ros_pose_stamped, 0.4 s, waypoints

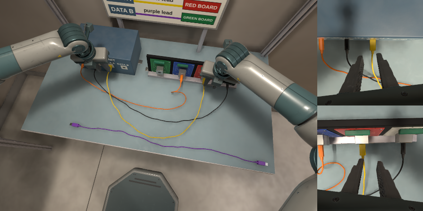R 724 -255 118, 19 -3 -98, -16 -99 0, 31. L 720 238 118, 20 3 -98, 17 -99 0, 31. Base. Camera 364 -97 769, 32 7 -94, 18 -98 -2
right_pose: {position: {x: 0.7238, y: -0.2550, z: 0.1178}, orientation: {x: 0.992, y: -0.081, z: 0.094, w: 0.006}}
right_gripper: {position: 0.0308}
left_pose: {position: {x: 0.7200, y: 0.2382, z: 0.1177}, orientation: {x: -0.991, y: -0.083, z: -0.103, w: 0.008}}
left_gripper: {position: 0.0308}
base: {forward: 0.0000, left: 0.0000, turn_left: 0.000}

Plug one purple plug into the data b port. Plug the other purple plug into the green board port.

right_pose: {position: {x: 0.6259, y: -0.3482, z: 0.1206}, orientation: {x: 0.941, y: -0.324, z: 0.092, w: 0.029}}
left_pose: {position: {x: 0.6308, y: 0.2709, z: 0.1220}, orientation: {x: -0.944, y: -0.312, z: -0.097, w: 0.033}}
base: {forward: -0.0001, left: 0.0000, turn_left: 0.000}
